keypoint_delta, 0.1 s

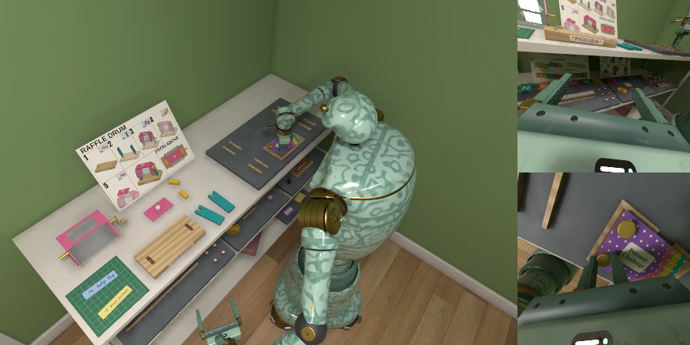R 152 1078 1083, 0 100 0, -10 0 100, 24. L -101 1157 378, -36 7 93, 93 4 36, 110. Base. Camera 1132, 3 75 66, 100 -4 0

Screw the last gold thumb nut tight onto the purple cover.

R501500500482501506519501490 L500500500 B500500500
